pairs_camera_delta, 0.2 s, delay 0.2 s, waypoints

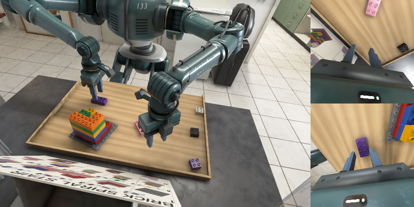R -248 -44 727, -8 72 69, -21 67 -72, 41. L 5 114 532, -7 72 69, 87 -30 40, 41. Base. Camera 549, 8 -72 -69

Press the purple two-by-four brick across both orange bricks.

R: position x=+0 y=+1 z=+1 rotation rx=+0.0 ry=+0.4 rz=+0.4 | L: position x=+98 y=+34 z=+5 rotation rx=-1.1 ry=+9.9 rz=+9.7 | base forward=+0 left=+0 turn_left=+0.0
